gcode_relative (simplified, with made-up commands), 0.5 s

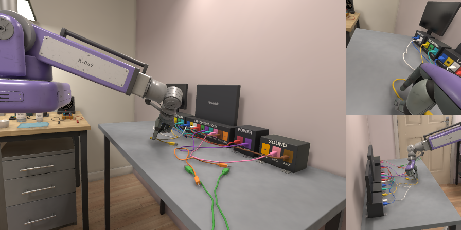R 496 61 34, -32 18 -93, 48 88 0, 4, tips 15 31 122, 16 65 122, 6 36 87, -9 31 78, -18 33 70. Base. Camera 285 -716 248, 35 93 -14, 94 -34 5

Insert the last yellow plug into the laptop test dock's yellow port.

G91 G1 X17.2 Y-2.3 Z23.6 A0.0 B0.0 C0.0 S6.0
